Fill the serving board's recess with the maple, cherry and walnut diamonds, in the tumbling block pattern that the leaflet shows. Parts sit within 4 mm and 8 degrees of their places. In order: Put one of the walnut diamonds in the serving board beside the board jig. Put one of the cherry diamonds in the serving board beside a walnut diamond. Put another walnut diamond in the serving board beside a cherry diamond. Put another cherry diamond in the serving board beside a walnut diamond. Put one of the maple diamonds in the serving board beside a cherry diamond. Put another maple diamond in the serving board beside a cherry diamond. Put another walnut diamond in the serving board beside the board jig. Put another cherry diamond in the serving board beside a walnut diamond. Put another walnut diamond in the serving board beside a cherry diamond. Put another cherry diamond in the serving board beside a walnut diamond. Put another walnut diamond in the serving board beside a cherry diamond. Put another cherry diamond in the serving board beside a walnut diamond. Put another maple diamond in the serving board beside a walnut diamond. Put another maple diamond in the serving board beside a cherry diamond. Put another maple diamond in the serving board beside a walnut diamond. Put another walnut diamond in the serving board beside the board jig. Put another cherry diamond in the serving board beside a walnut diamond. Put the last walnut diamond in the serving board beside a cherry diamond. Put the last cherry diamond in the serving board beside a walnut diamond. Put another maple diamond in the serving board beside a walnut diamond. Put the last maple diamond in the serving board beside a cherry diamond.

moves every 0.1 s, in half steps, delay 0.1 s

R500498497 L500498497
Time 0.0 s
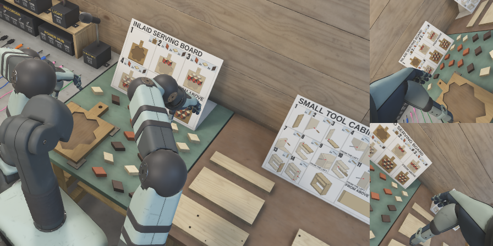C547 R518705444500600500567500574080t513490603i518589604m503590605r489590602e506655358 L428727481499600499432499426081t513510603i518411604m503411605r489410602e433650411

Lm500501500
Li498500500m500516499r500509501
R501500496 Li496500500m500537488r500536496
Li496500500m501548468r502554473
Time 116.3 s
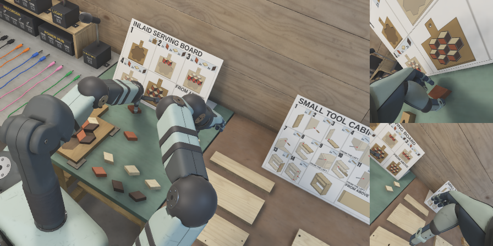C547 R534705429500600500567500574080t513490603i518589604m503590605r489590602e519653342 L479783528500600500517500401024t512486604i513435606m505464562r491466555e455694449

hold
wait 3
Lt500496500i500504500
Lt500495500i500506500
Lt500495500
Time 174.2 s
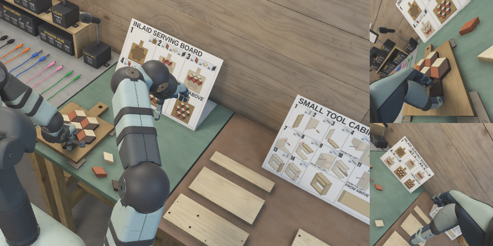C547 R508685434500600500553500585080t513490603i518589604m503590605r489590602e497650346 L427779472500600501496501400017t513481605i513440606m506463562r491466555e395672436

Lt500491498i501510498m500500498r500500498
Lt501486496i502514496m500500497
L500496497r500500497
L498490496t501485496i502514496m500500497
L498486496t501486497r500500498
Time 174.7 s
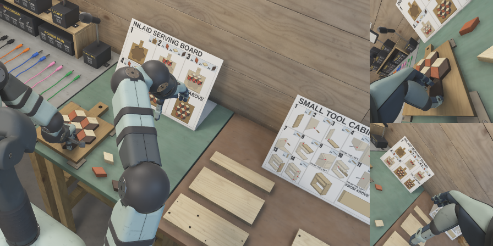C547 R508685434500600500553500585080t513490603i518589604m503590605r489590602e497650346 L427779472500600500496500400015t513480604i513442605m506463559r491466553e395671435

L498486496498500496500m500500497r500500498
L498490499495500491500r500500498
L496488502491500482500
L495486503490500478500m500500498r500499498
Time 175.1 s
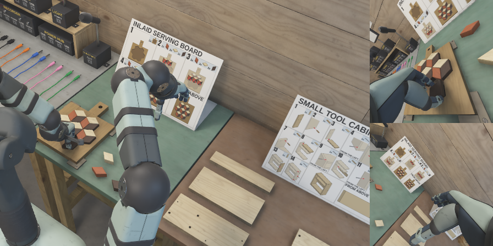C547 R508685434500600500553500585080t513490603i518589604m503590605r489590602e497650346 L427777472505600498496498400015t513480604i513442605m506463556r491466551e387671435

L494484500489500475500
L496486499490502478500
L498490499493502484500m500499498r500499498
L501492498496500489500
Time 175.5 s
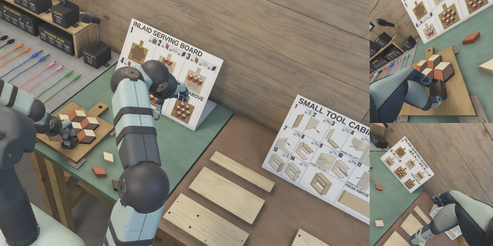C547 R507685434500600500553500585080t513490603i518589604m503590605r489590602e497650346 L426774472521597490495491401015t513480604i513442605m506463554r491465549e372673433

hold
L500498497498500499500
hold
L500498497
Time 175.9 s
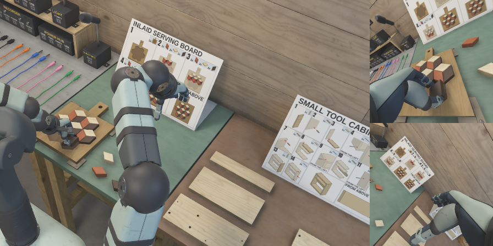C547 R508685434500600500553500585080t513490603i518589604m503590605r489590602e497650346 L426774472524596488495489401016t513480604i513442605m506462553r491464547e370674433

L500498497
L498502499499500502500
L498506499
L500510497499500502500
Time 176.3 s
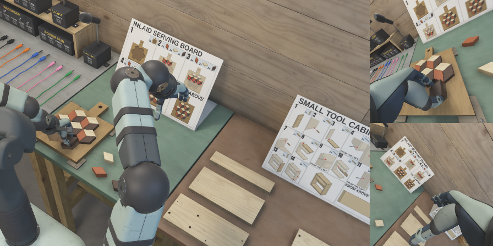C547 R508685434500600500553500585080t513490603i518589604m503590605r489590602e497650346 L426775472523596487495488401016t513480604i513442605m506462553r491464547e371674433

L500510497
L501510498
L502508501
L503510500
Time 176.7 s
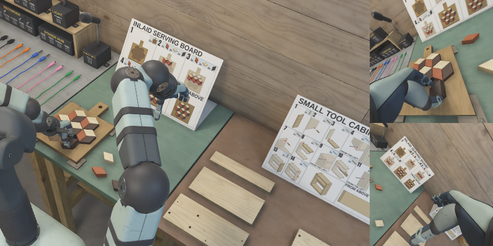C547 R508685434500600500553500585080t513490603i518589604m503590605r489590602e497650346 L426777473523596487495488401016t513480604i513442605m506462553r491464547e372675435

L501510498
L501508496
L500506494
L501506496
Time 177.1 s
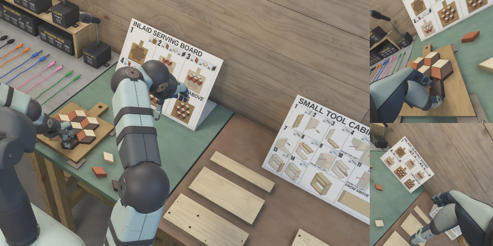C547 R508685434500600500553500585080t513490603i518589604m503590605r489590602e497650346 L426779473523596487495488401016t513480604i513442605m506462553r491464547e372677436

L501508496
hold
L500500497
hold
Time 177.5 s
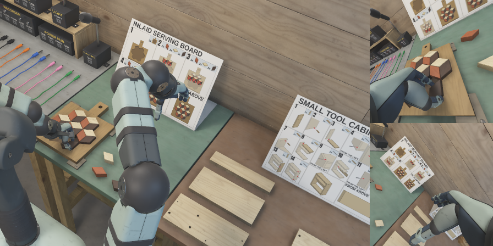C547 R508685434500600500553500585080t513490603i518589604m503590605r489590602e497650346 L426780472523596487495488401016t513480604i513442605m506462553r491464547e373677437

hold
Lt501493499i501507499
Lt499500500i500501500
Lt500501500i500499500
hold
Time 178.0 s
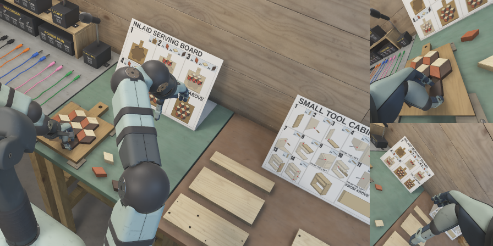C547 R508685434500600500553500585080t513490603i518589604m503590605r489590602e497650346 L426780472523596487495488401018t513481605i513441605m506462553r491464547e373677437

Lt500501500i500499500
Lt500501500i500499500
Lt500504500i500496500
hold
Lm500501502r500501502
Lm500501505r500501504
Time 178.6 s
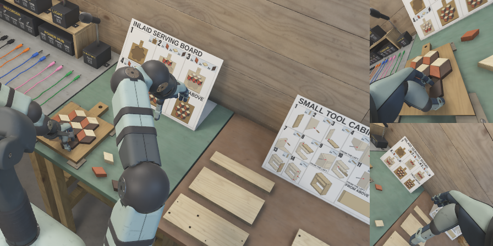C547 R508685434500600500553500585080t513490603i518589604m503590605r489590602e497650346 L426781472523596487495488401024t513485605i513436605m506462553r491465548e373677437

Lr500502505
Lm500500505r500501505
Lm499500505r500501504
hold
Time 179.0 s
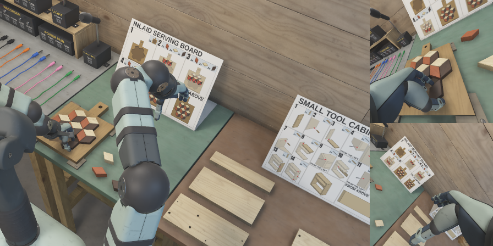C547 R508685434500600500553500585080t513490603i518589604m503590605r489590602e497650346 L426781472523596487495488401024t513486605i513436605m506463559r491466554e373677437

Lr500500502
L501488498m500500501
L501470496502500501500
L517458483502498507500m500500501
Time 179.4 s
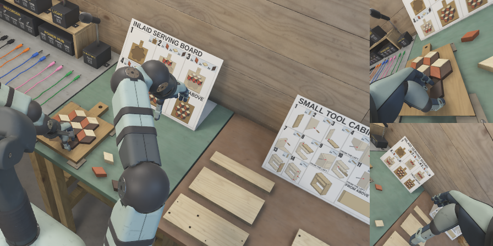C547 R508685434500600500553500585080t513490603i518589604m503590605r489590602e497650346 L426778473523597487495488401024t513486605i513436605m505463562r491466555e372676435

L545460462505494512500
L572472443509492518500
L588488430509492521500
L590500427507492519500
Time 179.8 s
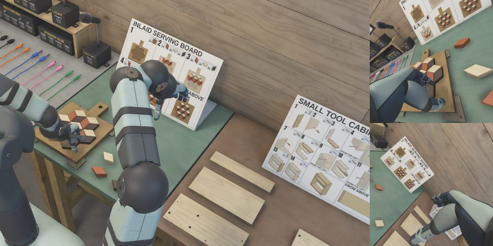C547 R508685434500600500553500585080t513490603i518589604m503590605r489590602e497650346 L439772463512599493501493400024t513486605i513436605m505463562r491466555e398666430

L586504429509492518500
L571504437508492515500e628508451
L554502451505494512500
L533500470502496507500
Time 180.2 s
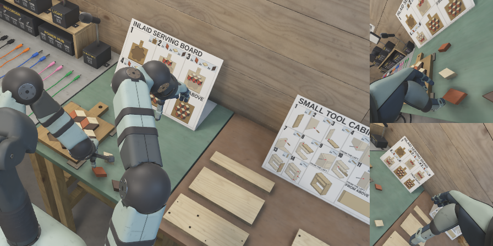C547 R508685433500600500553500585080t513490603i518589604m503590605r489590602e497650346 L454773450501600500506500400024t513486605i513436605m505463562r491466555e425666419

L513500487
hold
hold
hold
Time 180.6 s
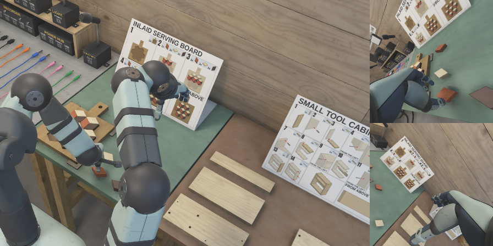C547 R508685434500600500553500585080t513490603i518589604m503590605r489590602e497650346 L455773448500600500507500400024t513486605i513436605m505463562r491466555e427666418

hold
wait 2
L499498502
hold
L498498499
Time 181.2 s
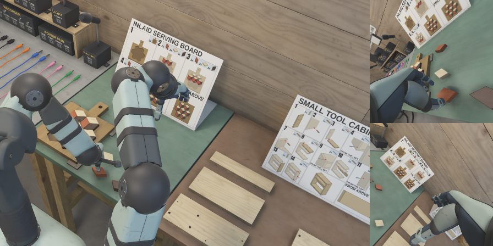C547 R508685434500600500553500585080t513490603i518589604m503590605r489590602e497650346 L455773449500600500507500400024t513486605i513436605m505463562r491466555e427666418

hold
L500500497
L500510497
L500520497500498500500
L501532498
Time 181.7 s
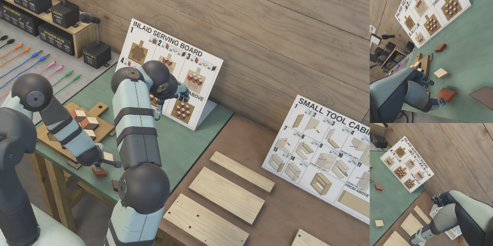C547 R508685433500600500553500585080t513490603i518589604m503590605r489590602e497650346 L455775449500600500508500400024t513486605i513436605m505463562r491466555e428668419

L501540498
L500536497501498498500
L498526499
L498514499
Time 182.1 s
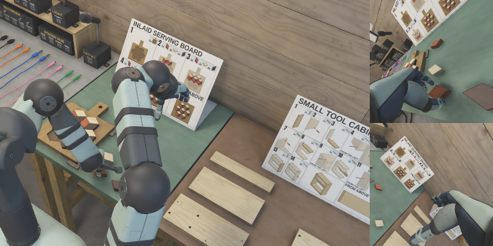C547 R508685434500600500553500585080t513490603i518589604m503590605r489590602e497650346 L456782449500600500509500400024t513486605i513436605m505463562r491466555e433673421

hold
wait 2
Lt500496500i500503500
Lt500495500i500505500
Lt500495500
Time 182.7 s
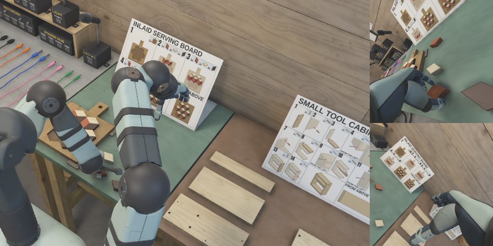C547 R508685434500600500553500585080t513490603i518589604m503590605r489590602e497650346 L456783449500600500509500400022t513484605i513437605m505463562r491466555e434674421

Lt500495500i500505500
Lt500498500i500502500
Lt500493499i500507499m500500499r500500499
Lt501488497i502512497m500500497r500500497
Lt501486496i502514496
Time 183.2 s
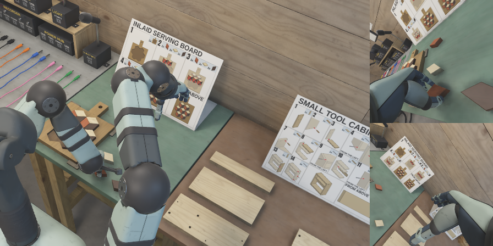C547 R508685434500600500553500585080t513490603i518589604m503590605r489590602e497650346 L456783449500600500509500400015t513480605i513441605m505463561r491466555e434674421

L498488499t501485496i502515496m500500497
L498470499m500500497r500500498
L494456500500508500500r500500498
L486452507500520500500m500500497r500500498
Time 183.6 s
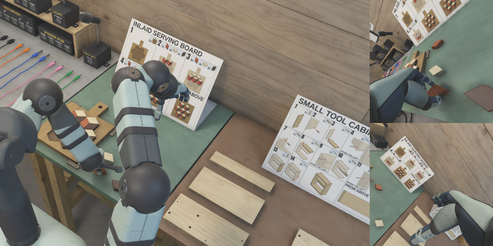C547 R508685434500600500553500585080t513490603i518589604m503590605r489590602e497650346 L455778449500600500507500400015t513480604i513442605m505463558r491466552e430670419

L476460516500532500500r500500498
L464474524502536501500
L457488529500538500500m500500498r500499498
L455494532500538500500
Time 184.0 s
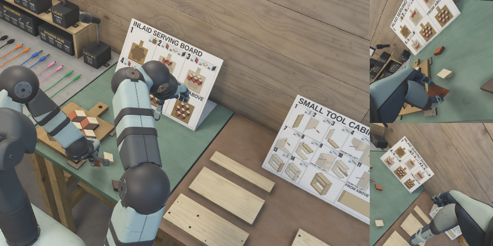C547 R508685433500600500553500585080t513490603i518589604m503590605r489590602e497650346 L449772454500600500482500402015t513480604i513442605m505463555r491466550e414664424

L453498534500538500500
L455498532500538500500m500499498r500499498
L455496532503540500500
L455496532503540500500e367538519
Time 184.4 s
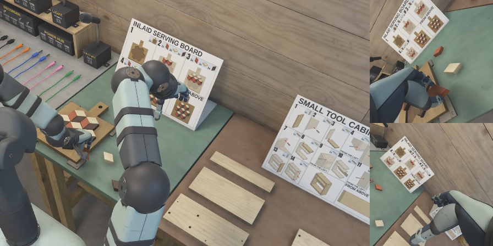C547 R508685434500600500553500585080t513490603i518589604m503590605r489590602e497650346 L440772461500600500455500410015t513480604i513442605m505462553r491465547e388667431

L455498532502540501500e374544510
L455498532502538501500
L456496534502538501500
L457496532502540501500
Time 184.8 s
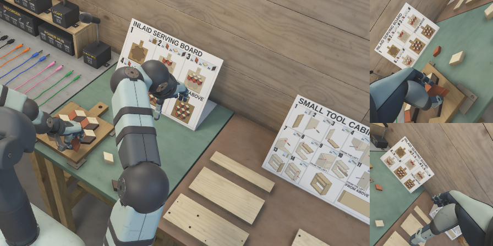C547 R507685434500600500553500585080t513490603i518589604m503590605r489590602e497650346 L430772469500600500433500426015t513480604i513442605m505462553r491465547e364676432

L457498532502540501500
L457502529502538501500
L464506524500532500500
L477510515500524500500
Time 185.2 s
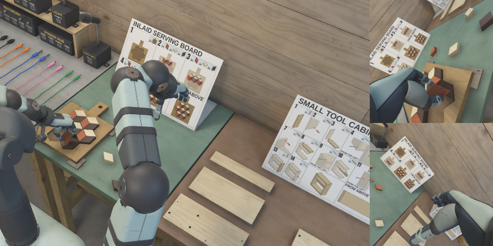C547 R508685434500600500553500585080t513490603i518589604m503590605r489590602e497650346 L422773475501600500415501447015t513480604i513442605m505462553r491465547e354682430

L489508507502514501500
L497504500
hold
L500498497500500500500
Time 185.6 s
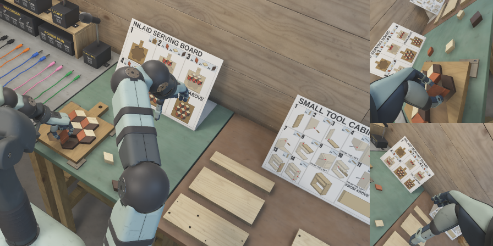C547 R508685434500600500553500585080t513490603i518589604m503590605r489590602e497650346 L420774477500600501412501453015t513480604i513442605m505462553r491465547e354683431

hold
hold
L501500496
L499502492497500500500
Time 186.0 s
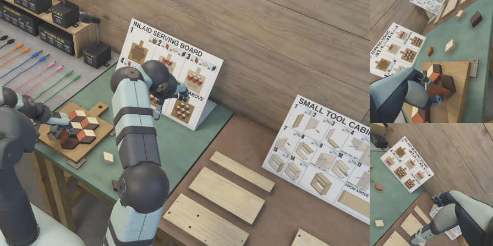C547 R508685434500600500553500585080t513490603i518589604m503590605r489590602e497650346 L420774477500600500412501453015t513480604i513442605m505462553r491465547e354683431

L499504492
L500504494
L500504497
L500504497
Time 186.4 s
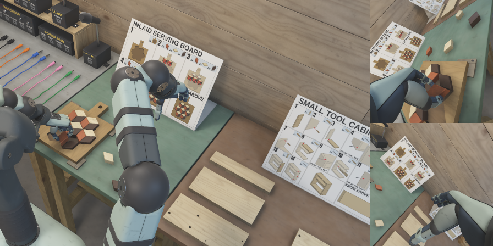C547 R508685434500600500553500585080t513490603i518589604m503590605r489590602e497650346 L420776476500600499412500453015t513480604i513442605m505462553r491465547e354684431

L501506498
L503508500
L503508500
L501508498
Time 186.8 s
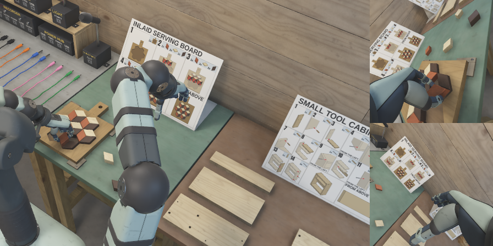C547 R508685434500600500553500585080t513490603i518589604m503590605r489590602e497650346 L420778476500600499412500453015t513480604i513442605m505462553r491465547e354685432

L500510497
L500510494
L500506494
L501504496
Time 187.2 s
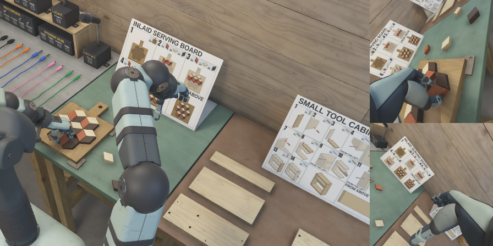C547 R508685434500600500553500585080t513490603i518589604m503590605r489590602e497650346 L420780476500600499412500453015t513479604i513442605m505462553r491465547e355686433

L500504497
L500502497
hold
hold
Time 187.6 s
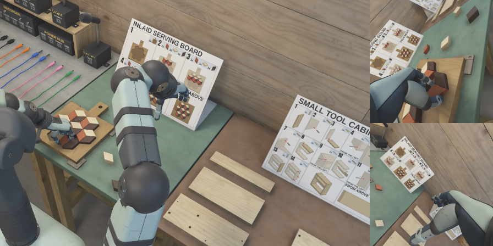C547 R508685434500600500553500585080t513490603i518589604m503590605r489590602e497650346 L420781476500600499412500453015t513479604i513441605m505462553r491465547e355686433

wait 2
L501498496
hold
L501498496
hold
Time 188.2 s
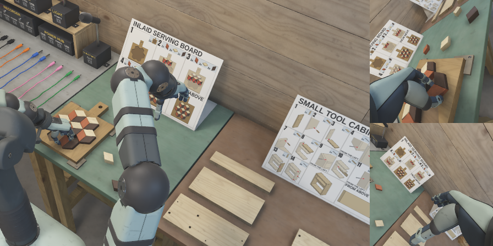C547 R508685434500600500553500585080t513490603i518589604m503590605r489590602e497650346 L420781475500600499412500453015t513479604i513441605m505462553r491465547e355686433

hold
Lt502491498i501509498
Lt500499500i500501500
Lt500501500i500499500
hold
Lt500501500i500499500
